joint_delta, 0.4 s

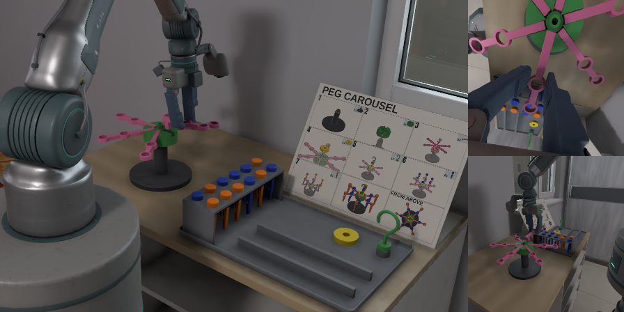R joints -6 40 97 -8 46 115, 598 35 183, -3 -10 -99, 97 -23 -1, 28. Torso joints 243. Base. Camera -744 -703 835, 82 37 -44, 43 -90 3

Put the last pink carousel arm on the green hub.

R500504510490473501491 B500500500
